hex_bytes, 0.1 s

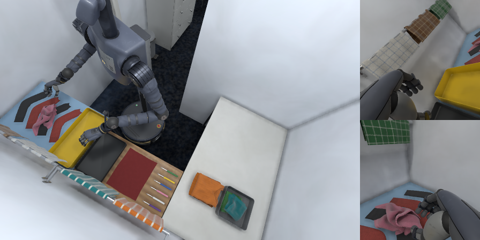R -830 1156 623, -18 76 -63, -98 -18 6, 26, tips 15 27 124, 21 67 125, 4 68 125, -12 69 121, -27 71 109. L -463 1073 271, -38 87 -31, 83 47 30, 46, tips 15 -16 124, 21 -78 125, 4 -77 125, -13 -78 121, -28 -80 109. Base. Camera 2085, 11 92 38, 99 -12 0

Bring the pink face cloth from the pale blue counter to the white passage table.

7C18A6867815841854B51800800800800800800800800800800800800800800800800800800800800800851800800800800800800800800800800800800800800800800800800
